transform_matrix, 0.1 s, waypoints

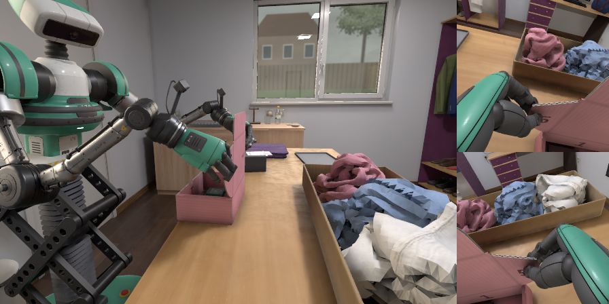R 632 -164 974, 25 69 -68, 91 -40 -8, 0, tips 15 37 124, 21 49 125, 4 53 125, -13 56 121, -27 49 109. L 631 155 970, 24 -70 -67, -92 -39 8, 0, tips 15 -38 124, 20 -50 124, 4 -54 125, -13 -52 122, -28 -50 110. Base. Camera 750 -716 1131, -20 96 -21, 98 20 -1
right matrix: 0.328 0.912 0.246 0.632 0.598 -0.402 0.693 -0.164 0.731 -0.081 -0.677 0.974; gripper: 0.000; thumb: 0.015 0.037 0.124; index: 0.021 0.049 0.125; middle: 0.004 0.053 0.125; ring: -0.013 0.056 0.121; little: -0.027 0.049 0.109
left matrix: 0.322 -0.915 0.242 0.631 -0.595 -0.395 -0.700 0.155 0.736 0.081 -0.672 0.970; gripper: 0.000; thumb: 0.015 -0.038 0.124; index: 0.020 -0.050 0.124; middle: 0.004 -0.054 0.125; ring: -0.013 -0.052 0.122; little: -0.028 -0.050 0.110
base: 0.000 0.000 0.000

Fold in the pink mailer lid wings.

right matrix: 0.452 0.792 0.409 0.611 0.503 -0.606 0.617 -0.149 0.737 -0.073 -0.672 0.975; thumb: 0.018 0.057 0.117; index: 0.020 0.040 0.122; middle: 0.004 0.048 0.123
left matrix: 0.459 -0.792 0.404 0.606 -0.495 -0.605 -0.624 0.144 0.738 0.087 -0.669 0.970; thumb: 0.017 -0.053 0.118; index: 0.021 -0.044 0.122; middle: 0.005 -0.049 0.123; ring: -0.012 -0.047 0.119; little: -0.027 -0.051 0.110
